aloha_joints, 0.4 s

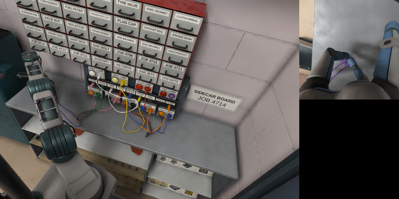R joints -62 12 68 32 0 80 73, 487 565 740, 0 0 -100, 92 -39 0, 0, tips 0 -11 152, 120 0 141, 0 5 150, -120 0 142. Torso joints 442. Base. Camera -172 -232 1644, 70 12 -70, 31 -94 14
[-1.086, 0.211, 1.189, 0.563, 0.003, 1.390, 1.273, 0.00, 0.000, -0.011, 0.152, 0.120, 0.000, 0.141, 0.000, 0.005, 0.150, -0.120, 0.000, 0.142, 0.442, 0.000, 0.000, 0.000]

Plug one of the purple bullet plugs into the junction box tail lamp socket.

[-1.073, 0.194, 1.231, 0.546, -0.001, 1.364, 1.273, 0.11, 0.000, -0.019, 0.157, 0.124, 0.000, 0.138, 0.000, 0.019, 0.157, -0.125, 0.000, 0.138, 0.442, 0.000, 0.000, 0.000]
